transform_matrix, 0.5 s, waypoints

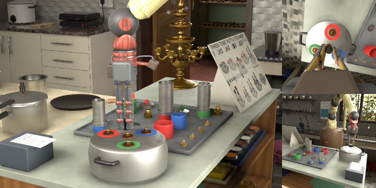R 544 446 148, -1 -1 -100, 36 -93 1, 26. Base. Camera -153 1505 571, 50 -82 -26, -85 -52 -1
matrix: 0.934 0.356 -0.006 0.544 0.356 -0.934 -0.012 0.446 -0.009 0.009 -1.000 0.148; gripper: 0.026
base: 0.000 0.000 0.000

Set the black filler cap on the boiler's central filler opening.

matrix: 0.934 0.357 -0.006 0.540 0.356 -0.934 -0.013 0.446 -0.010 0.010 -1.000 0.141; gripper: 0.016
